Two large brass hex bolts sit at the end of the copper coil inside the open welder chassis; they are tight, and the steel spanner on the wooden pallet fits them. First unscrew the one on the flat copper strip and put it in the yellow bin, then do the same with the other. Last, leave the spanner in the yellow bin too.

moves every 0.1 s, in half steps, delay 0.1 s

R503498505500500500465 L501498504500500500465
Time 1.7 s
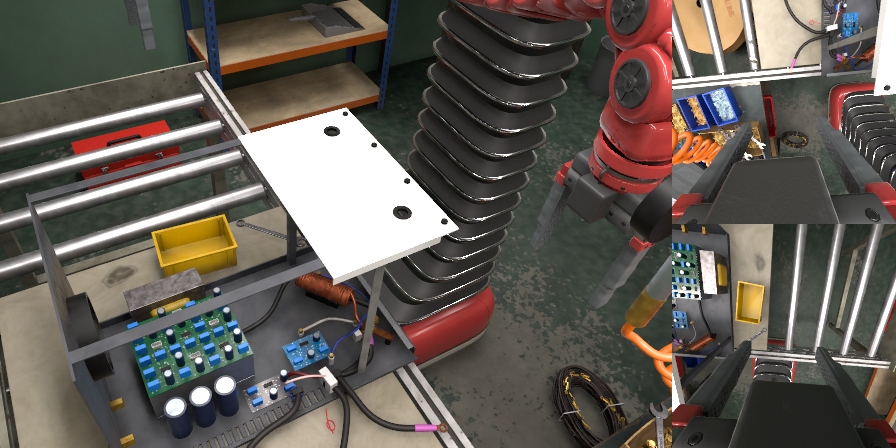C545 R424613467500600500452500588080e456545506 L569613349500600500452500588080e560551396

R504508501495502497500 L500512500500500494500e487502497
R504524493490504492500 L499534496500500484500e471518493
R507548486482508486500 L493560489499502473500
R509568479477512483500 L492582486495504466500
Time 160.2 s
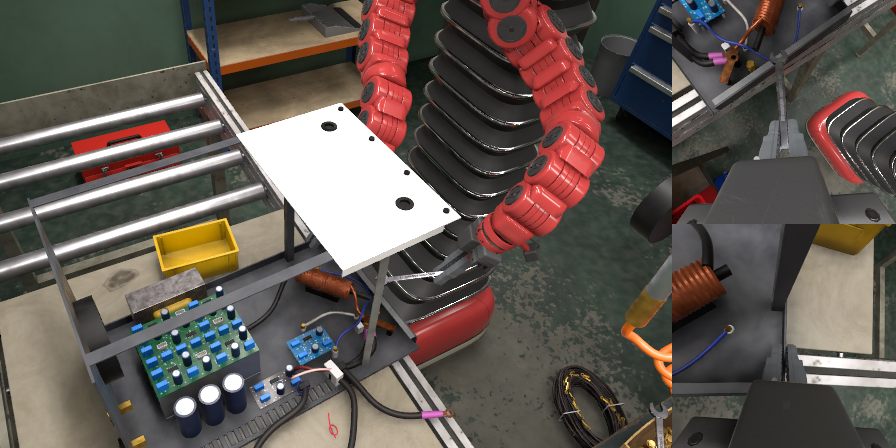C545 R497717449458590487452490587005e529638504 L558702417455589510502489599009e609631455

R500492506
hold
hold
hold
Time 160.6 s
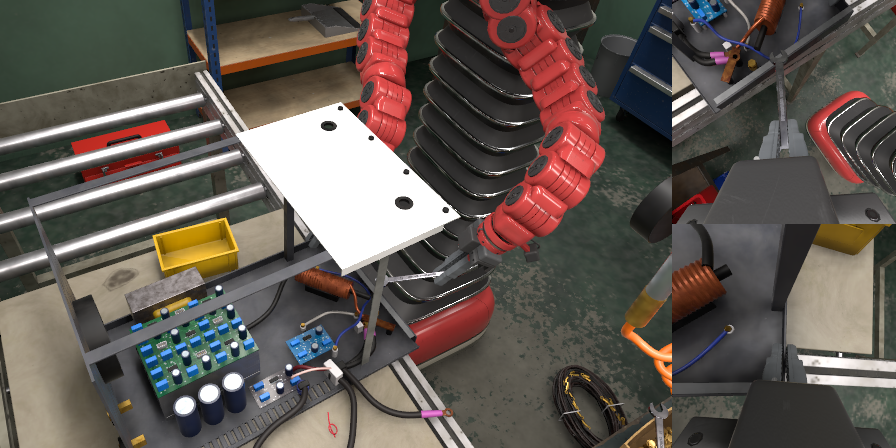C545 R497717449458590487452490587005e529638505 L558702417455589510502489599009e609631455

hold
R502492501498500501500 L498498501501492496500
R502492501495498497500 L496498501504484491500
R502492499493496496500 L494498502505476486500
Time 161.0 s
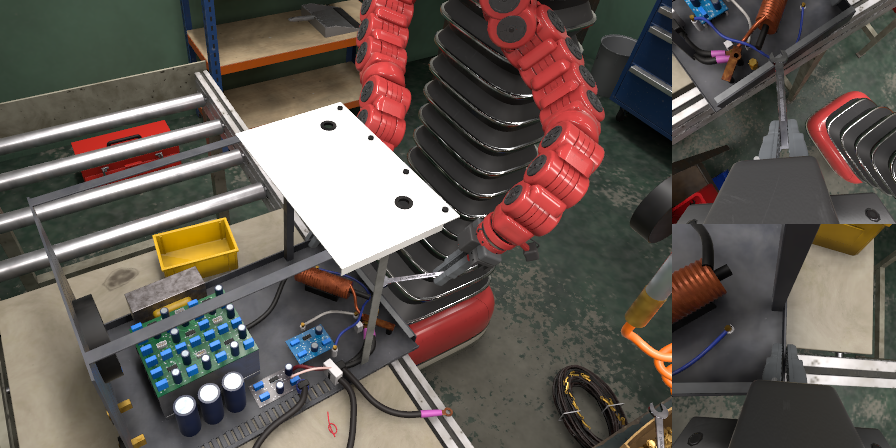C545 R497717449458590486451491587005e529638505 L558702417456589510499489599009e609631455

R502492501490498494500 L494496502506472484500
R502494501490496494500 L494498500508468481500
R502494501493498496500 L496498499508468481500
L496498499506470482500
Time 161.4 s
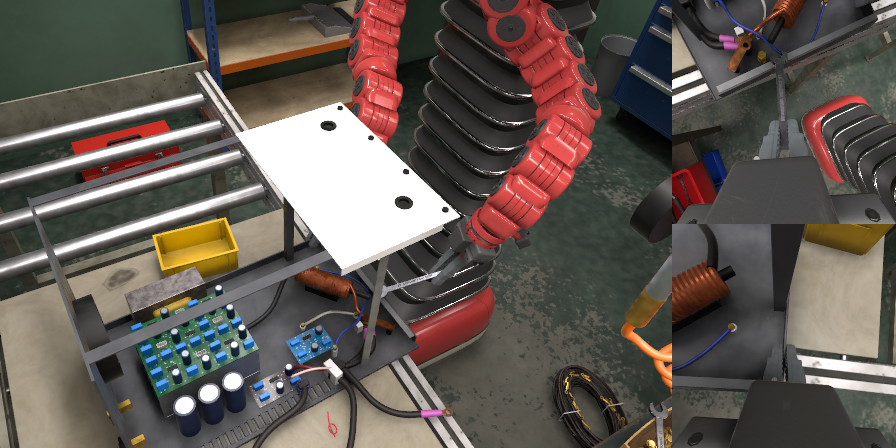C545 R497717449463591479448498585003e525640511 L556702416465593506480486597009e607630454

L496498501504476484500
L496498501504484491500
hold
hold
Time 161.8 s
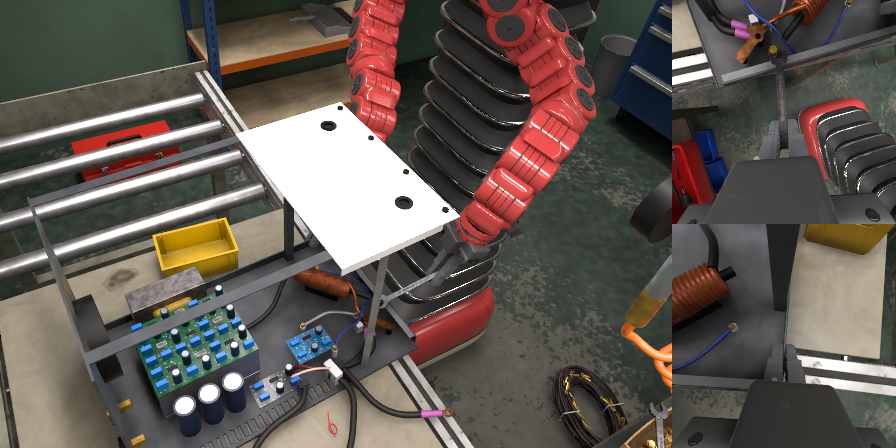C545 R497717449464591478447499585003e524641512 L555702416472596505466485593009e604629453

hold
hold
hold
L501498502
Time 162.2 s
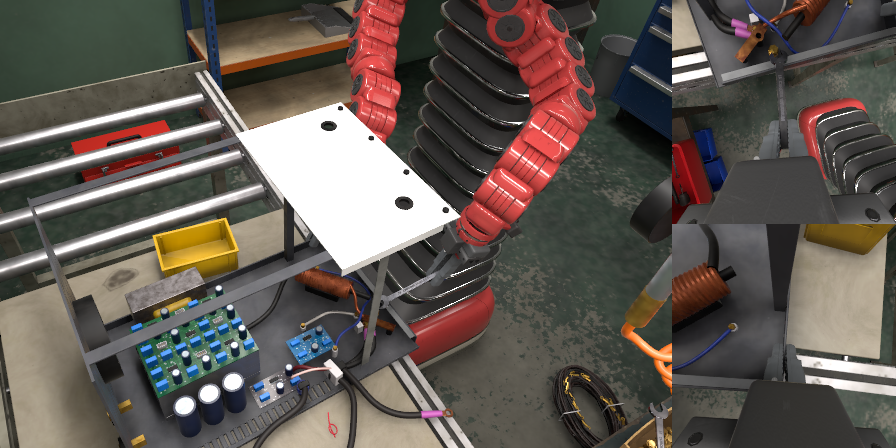C545 R497717449464591478447499585003e524640512 L556702416472596505466485593009e604629453

L500500500
L498502499
L493504498
L493504498498500501500
